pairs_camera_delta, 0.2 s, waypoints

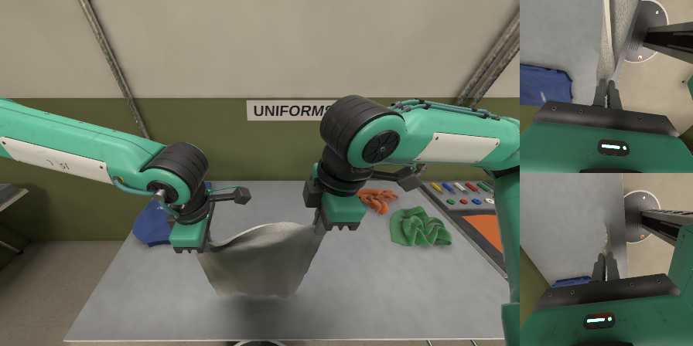R 120 108 349, -1 77 64, 0 64 -77, 4. L -121 159 387, -1 77 64, 0 64 -77, 5. Base. Head 0 40. Camera 1554, 0 -76 -64

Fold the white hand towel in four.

R: position x=+0 y=+8 z=+7 rotation rx=+0.0 ry=+0.1 rz=+0.1 grip=-4 | L: position x=+0 y=+8 z=+8 rotation rx=+0.0 ry=+0.0 rz=+0.2 grip=-5 | base forward=+0 left=+0 turn_left=+0.0
